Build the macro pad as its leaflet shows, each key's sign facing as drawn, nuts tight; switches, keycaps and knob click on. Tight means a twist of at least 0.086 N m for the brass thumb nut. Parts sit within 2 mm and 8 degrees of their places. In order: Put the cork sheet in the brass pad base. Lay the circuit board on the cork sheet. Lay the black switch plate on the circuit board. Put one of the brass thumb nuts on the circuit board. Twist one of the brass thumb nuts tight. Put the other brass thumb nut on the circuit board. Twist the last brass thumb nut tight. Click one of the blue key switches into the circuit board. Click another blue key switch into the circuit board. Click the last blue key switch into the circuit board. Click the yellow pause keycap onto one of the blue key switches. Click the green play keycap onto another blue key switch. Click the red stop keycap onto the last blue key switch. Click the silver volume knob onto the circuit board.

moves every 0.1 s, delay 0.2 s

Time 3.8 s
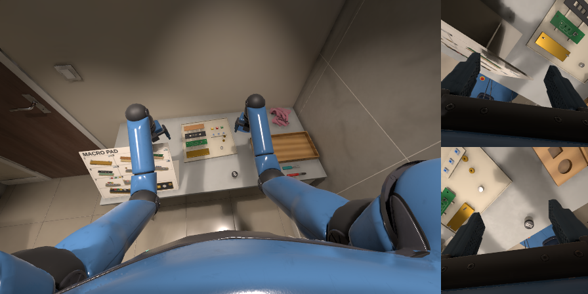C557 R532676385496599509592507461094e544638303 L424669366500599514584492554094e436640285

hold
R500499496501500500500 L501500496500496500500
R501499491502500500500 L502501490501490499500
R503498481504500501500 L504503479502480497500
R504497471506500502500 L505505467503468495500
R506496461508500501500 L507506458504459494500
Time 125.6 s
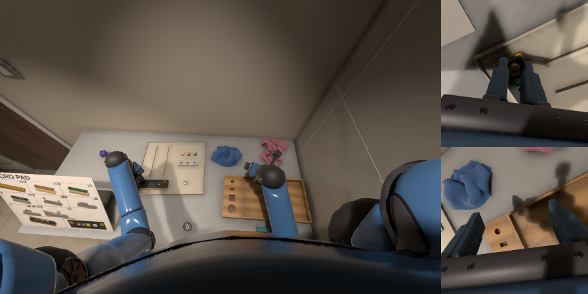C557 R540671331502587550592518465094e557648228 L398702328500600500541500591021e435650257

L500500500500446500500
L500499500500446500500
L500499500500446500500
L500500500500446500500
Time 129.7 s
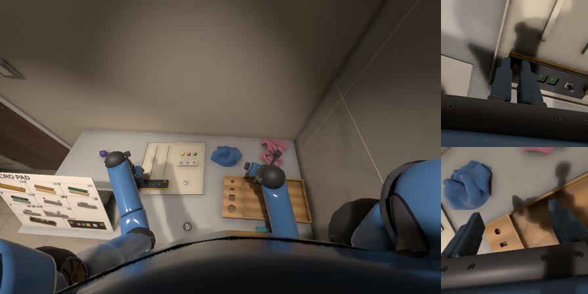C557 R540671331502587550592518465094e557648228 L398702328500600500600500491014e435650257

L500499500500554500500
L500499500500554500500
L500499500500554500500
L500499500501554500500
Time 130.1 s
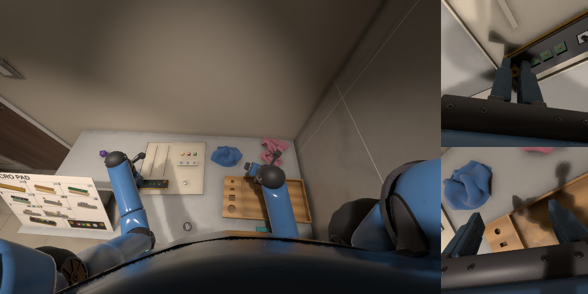C557 R540671331502587550592518465094e557648228 L398702328500600500568500427014e435650257

L500499500501554500500
L500499500500554500500
L500499500500554500500
L500499500500554500500
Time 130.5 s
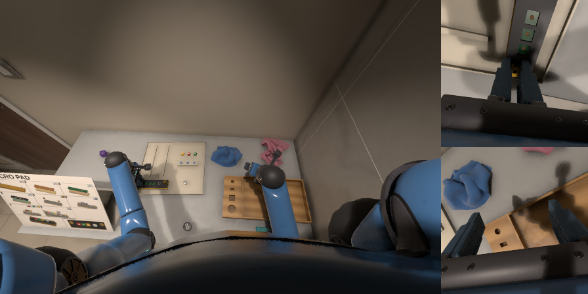C557 R540671331502587550592518465094e557648228 L398702328500600500481500402014e435650257

L500499499500554500500
L500499499500554500500
L500499500500554500500
L501499500501554500500
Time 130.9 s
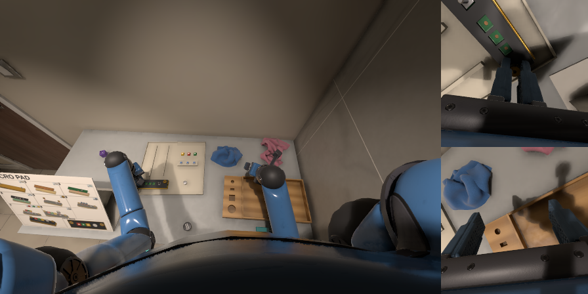C557 R540671330502587550592518465094e557648228 L398702328500600500420500440014e435650257

L500499500501554500500
L500499500500554501500
L500499500500554501500
L501499500500554500500
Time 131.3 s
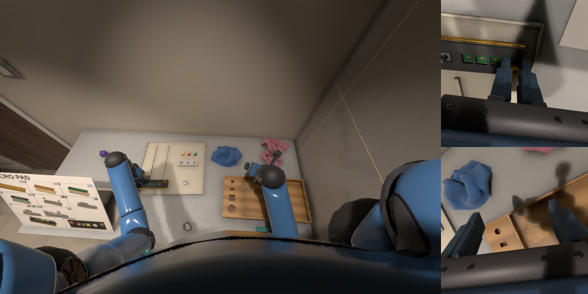C557 R540671330502587550592518465094e557648228 L398702328500600500404500529014e435650257

L500499499500554500500
L500499499500554500500
L501499499500554500500
L501499500500554500500
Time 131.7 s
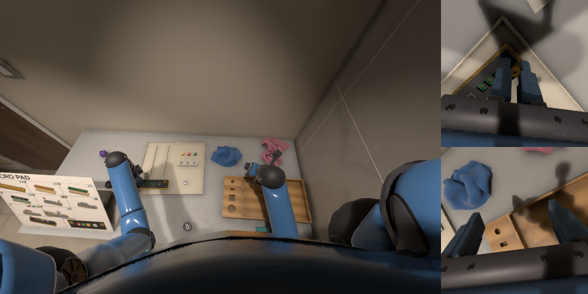C557 R540671330502587550592518465094e557648228 L398702328500600500448500585014e435650257

L501499500500555500500
L501499500500554500510
L500499500500554500507
L500499500500550500500
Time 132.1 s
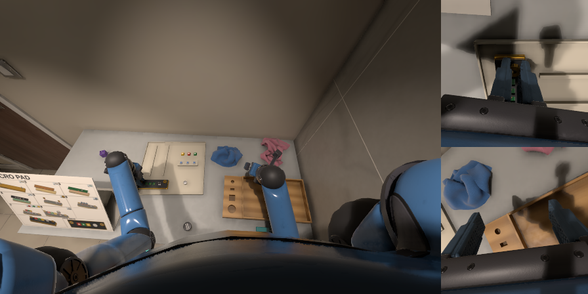C557 R540671331502587550592518465094e557648228 L398702328500600500539500592014e435650257

L501499500500531500500
L500499499500507500500
L500500499500478500500
L500500500500456500500
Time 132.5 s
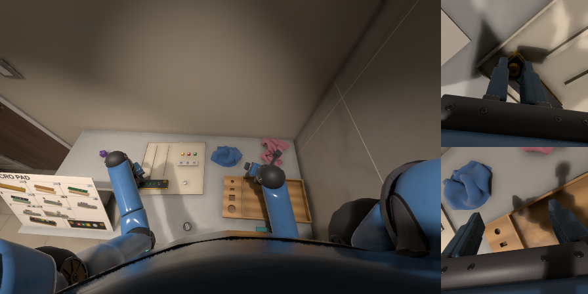C557 R540671331502587550592518465094e557648228 L398702328500600500577500564021e435650257

L500500500500447500500
L500500500500446500500
L500500500500446500500
L500499500500446500500
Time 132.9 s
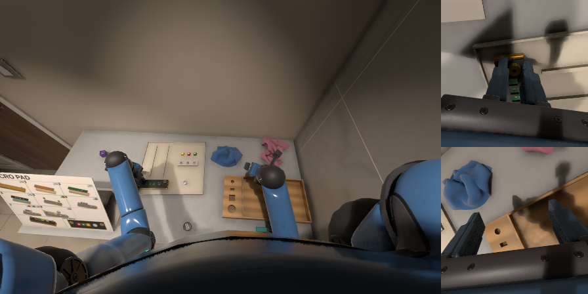C557 R540671331502587550592518465094e557648228 L398702328500600500521500598021e435650257

L500499500500446500500
L500500500500446500500
L500500500500446500500
L500500500500446500500
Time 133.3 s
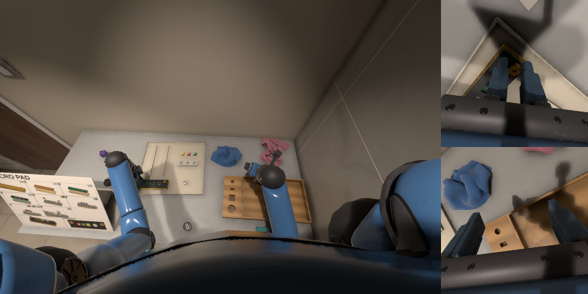C557 R540671331502587550592518465094e557648228 L398702328500600500434500575021e435650257

L500500500500446500500
L500500499500446500500
L500499500500446500500
L500499500500446499500
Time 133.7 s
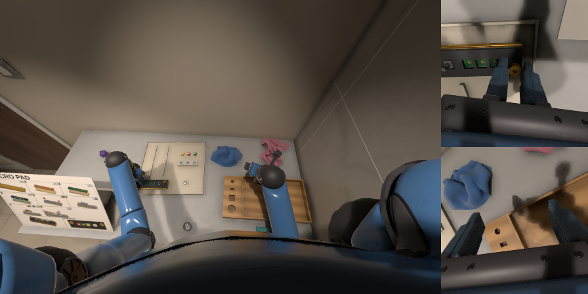C557 R540671331502587550592518465094e557648228 L398702328500600500400500501021e435650257

L500500500500446499500
L500500500500446500500
L500500500500446500500
L500500500500446500500
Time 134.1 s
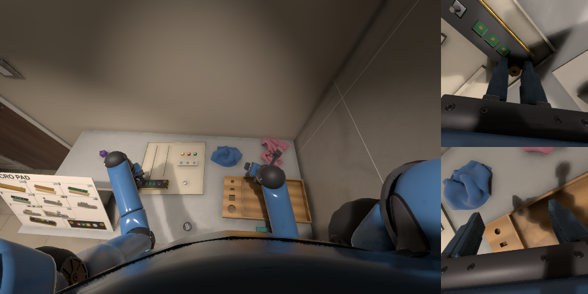C557 R540671331502587550592518465094e557648228 L398702328500600500425500434021e435650257

L500500500500446500500
L500499500500446500500
L500499499500446500500
L500500500500446500500
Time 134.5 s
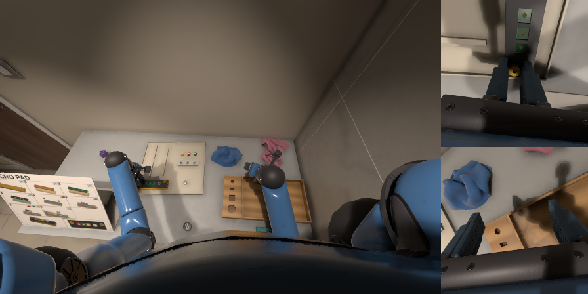C557 R540671331502587550592518465094e557648228 L398702328500600500499500400021e435650257

L500500500500446500500
L500500500500446500500
L501500500500446500500
L501500500500446500488
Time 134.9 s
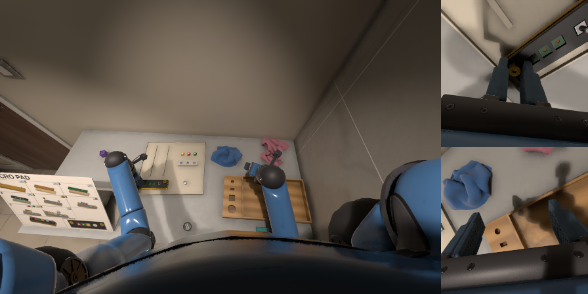C557 R540671331502587550592518465094e557648228 L398702328500600500580500440021e435650257

L500499500500446500500
L500499500500450500500
L500500500500469500500
hold
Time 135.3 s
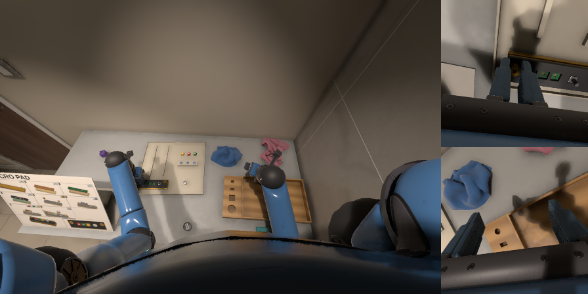C557 R540671331502587550592518465094e557648228 L398702328500600500599500517015e435650257

hold
L500500500500500500494
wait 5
L500501500
hold
hold
L500501500500521500500
L500501500500543500500
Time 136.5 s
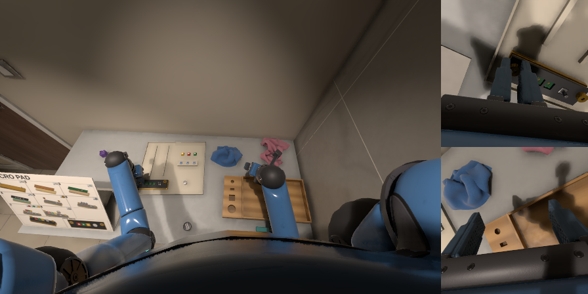C557 R540671331502587550592518465094e557648229 L398702328500600500597500526015e435650257

L500501500500550500500
L500501500500550500500
L500501500500550500500
L500501500500550500500
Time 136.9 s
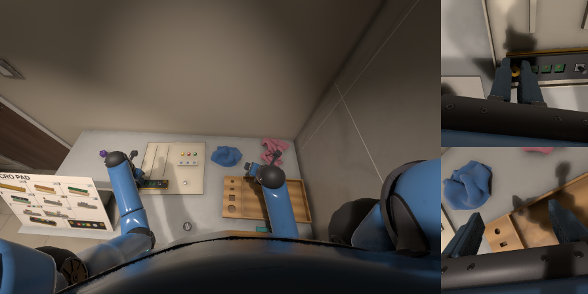C557 R540671331502587550592518465094e557648229 L398702328500600500594500466015e435650257

L500501500500550500500
L500501500500551500500
L500501500501551500500
L500501500501550500500
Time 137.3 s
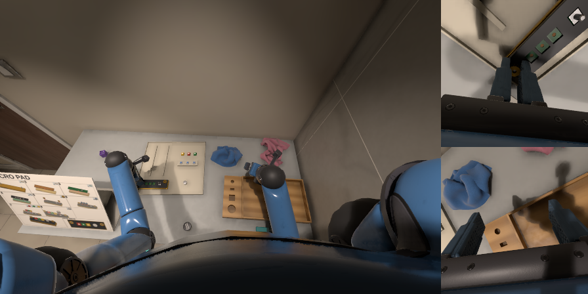C557 R540671331502587550592518465094e557648229 L398702328500600500535500406015e435650257

L500501500500550500500
L500501500500550500500
L500501500500550500500
L500501500500551500500
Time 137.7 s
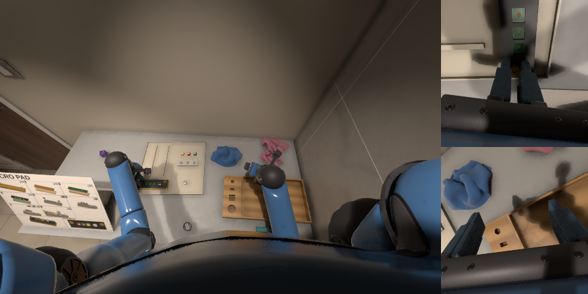C557 R540671331502587550592518465094e557648229 L398702328500600500470500405015e435650257

L500501500500551500500
L500501500500550500500
L500501500500550500500
L500501500500550500500
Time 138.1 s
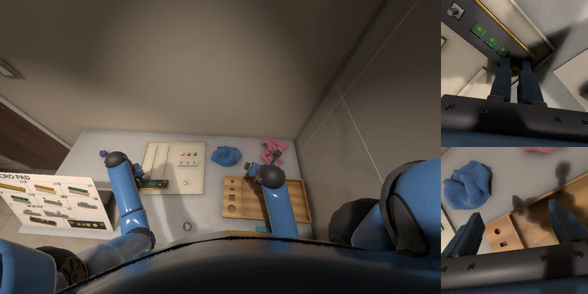C557 R540671331502587550592518465094e557648229 L398702328500600500408501462015e435650257

L500501500500550500500
L500501500500551500500
L500501500501551500500
L500501500501551500500
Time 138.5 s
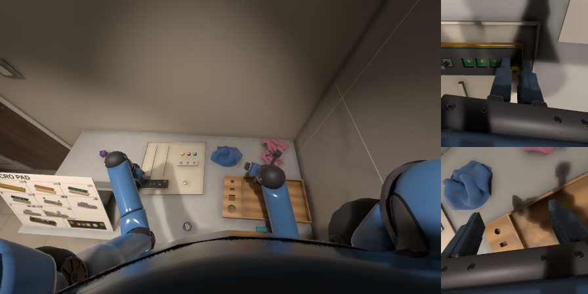C557 R540671331502587550592518465094e557648229 L398702328500600500404500527015e435650257

L500501500500551501500
L500501500500547501500
L500500500500529500500
hold
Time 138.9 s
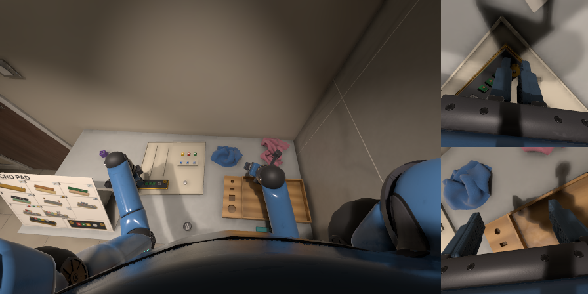C557 R540671331502587550592518465094e557648229 L398702328500600500450500586014e435650257

hold
hold
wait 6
L500500500500504500500
L500500500500510500500
